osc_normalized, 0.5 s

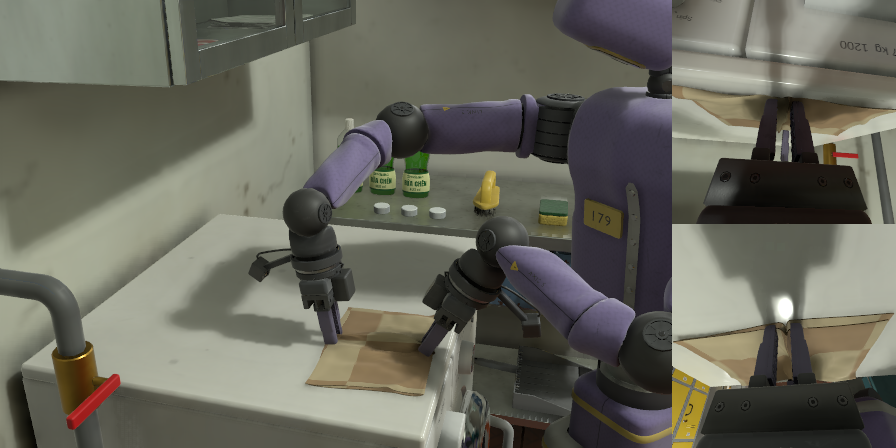R 437 -172 865, -12 12 -98, -71 -71 0, 12. L 336 -80 866, 34 -34 -88, 71 71 0, 13. Camera 813 580 1358, -42 -83 -37, -89 46 -2

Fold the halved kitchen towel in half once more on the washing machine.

[0.000, 0.001, 0.000, 0.007, -0.004, 0.000, 0.80, 0.004, 0.001, 0.000, 0.012, -0.001, 0.012, 0.78]
